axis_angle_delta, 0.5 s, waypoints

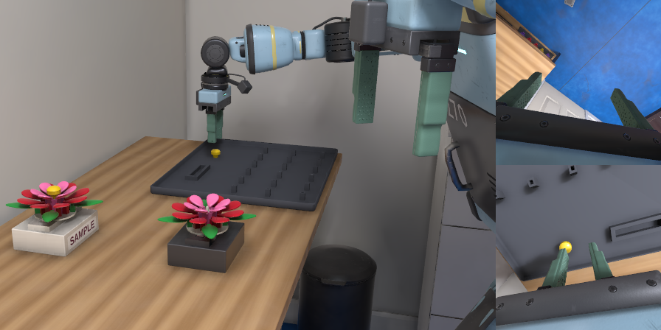R 509 -574 69, 0 1 -100, 31 95 1, 34. L 321 345 331, 1 0 -100, -25 97 0, 110. Base. Camera 475 902 470, -3 -95 -31, -100 3 2

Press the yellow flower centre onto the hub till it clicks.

right position: -0.1 -2.8 -0.9; rotation: -0.19 -0.12 0.98 1.8
left position: 0.0 0.0 0.0
